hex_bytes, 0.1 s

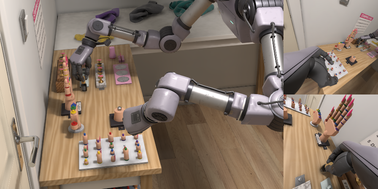R -291 884 1821, -3 100 -1, -64 -2 -77, 5, tips 16 36 125, 21 55 125, 5 57 126, -12 43 56, -28 40 51. L -36 767 1260, 20 69 70, 98 -16 -13, 23, tips 15 -20 125, 23 -73 125, 5 -43 74, -11 -40 66, -27 -38 59. Base. Camera 949, -2 47 88, 100 5 0

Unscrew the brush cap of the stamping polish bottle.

8067F580A7FD8235F7FFF800800800800800800800800800800800800800800800800800800800800800C09800800800800800800800800800800800800800800800800800800
